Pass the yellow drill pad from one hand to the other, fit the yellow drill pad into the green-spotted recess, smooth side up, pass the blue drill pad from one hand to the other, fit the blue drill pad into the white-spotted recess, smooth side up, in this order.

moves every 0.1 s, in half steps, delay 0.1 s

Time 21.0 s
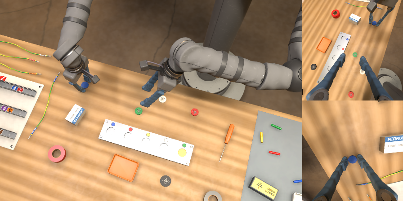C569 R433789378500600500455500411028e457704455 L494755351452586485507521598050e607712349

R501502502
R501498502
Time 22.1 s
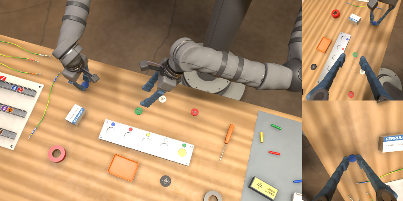C569 R433787378500600500455500411026e456703456 L494755351452587485507521598050e607712349

R500502500500530500500
R503506501500534500500
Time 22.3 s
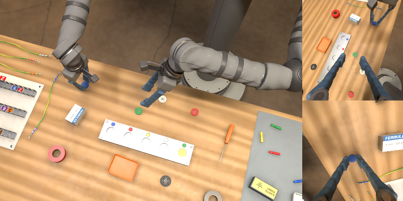C569 R433787378500600500451500413026e456703456 L494755351452587485507521598050e607712349

R503510501500528500500
R501512502500520500500
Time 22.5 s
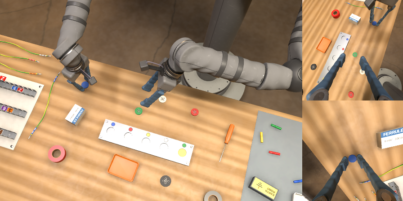C569 R433788378500600500441500420048e457704456 L494755351452587485507521598050e607712349

R500510500500512500478
R500508500
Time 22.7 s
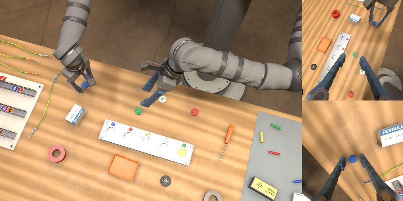C569 R433789378500600500437500422048e457704456 L494755351452587485507521598050e607712349

hold
hold
